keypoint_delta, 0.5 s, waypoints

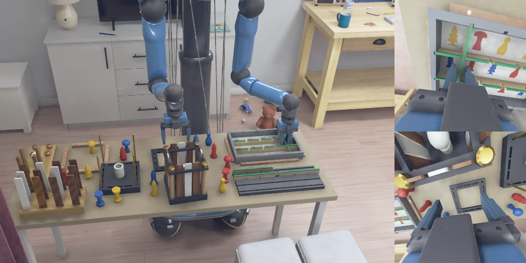R -75 1065 1389, 3 99 -10, -99 2 -14, 94. L 438 1194 1552, 0 100 0, -99 0 -14, 21. Base. Camera 1226, 1 59 81, 100 -1 0

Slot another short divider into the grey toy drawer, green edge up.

R500500500 L500456491501500498500500504 B500500500
